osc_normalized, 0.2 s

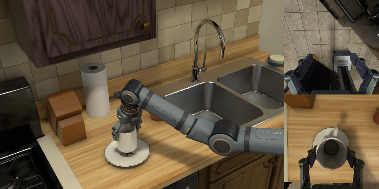R 721 -354 272, 24 -24 -94, -71 -71 0, 76. L 641 216 169, 0 0 -100, 0 -100 0, 106. Camera 394 601 1024, 23 -83 -50, -97 -24 -4

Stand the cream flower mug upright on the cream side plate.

[0.014, -0.014, -0.070, 0.000, 0.000, 0.000, -0.17, 0.000, 0.000, 0.000, 0.000, 0.000, 0.000, -1.00]
